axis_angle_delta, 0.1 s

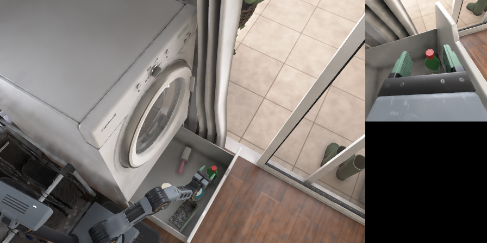R 691 -262 420, 95 -15 -27, -16 -99 0, 70. Camera 67 -384 2212, 42 22 -88, 52 -85 4

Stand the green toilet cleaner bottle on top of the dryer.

position: 0.0 0.0 -2.1
